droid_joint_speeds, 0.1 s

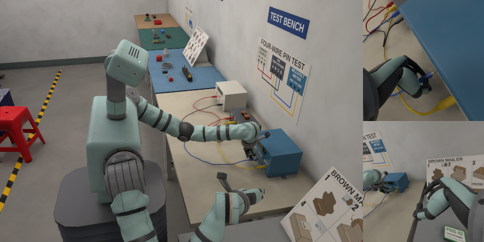R joints 12 43 22 134 99 -92 85, 419 -250 1055, 12 78 -61, 99 -15 0, 17, tips 14 19 90, 14 60 91, 6 37 62. L joints 60 4 -12 56 44 -123 166, 631 110 851, 28 -39 -88, 6 -90 43, 2, tips 14 -28 90, 16 -46 91, 6 -37 53. Torso joints 250. Base. Camera 97 -833 1709, 16 84 -52, 98 -20 -1

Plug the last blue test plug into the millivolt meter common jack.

[0.01, 0.00, -0.01, -0.01, 0.00, 0.00, 0.00, 0.78, 0.000, 0.000, 0.000, 0.000, 0.000, 0.000, 0.000, 0.000, 0.000, 0.23, 0.03, -0.06, -0.44, -0.06, 0.34, -0.17, 1.00, 0.003, -0.036, -0.026, 0.007, 0.026, -0.026, 0.000, 0.000, 0.000, 0.000, 0.000, 0.000, 0.00]
